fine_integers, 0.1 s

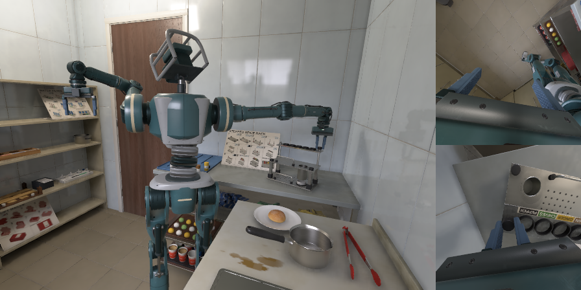R 37 -827 248, 0 0 -100, 53 85 0, 25. L 154 472 425, 0 0 -100, 0 -100 0, 110. Base. Camera -1030 91 519, 94 -25 -22, -25 -97 3
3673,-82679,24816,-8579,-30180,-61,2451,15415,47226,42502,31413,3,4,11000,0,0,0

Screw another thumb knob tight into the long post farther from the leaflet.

3729,-82767,24816,-10664,-29516,-62,0,15420,47195,42520,31417,6,13,11000,-4,7,3
